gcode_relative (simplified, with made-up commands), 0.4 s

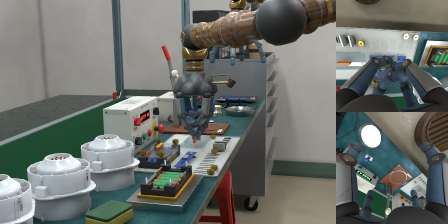R 621 -348 275, 0 0 -100, 0 100 0, 195, tips 0 -110 179, 109 0 179, 0 109 179, -109 0 179. L 633 301 109, -2 8 -100, -76 64 7, 0, tips 0 -14 154, 10 0 179, 0 25 113, -10 0 179. Base. Camera 272 1627 426, 32 -93 -18, -95 -32 -3

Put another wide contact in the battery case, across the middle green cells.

T1 G91 G1 X0.1 Y0.7 Z0.2
T2 G91 G1 X14.6 Y91.6 Z0.1 A-2.1 B1.2 C-15.7 S0.0
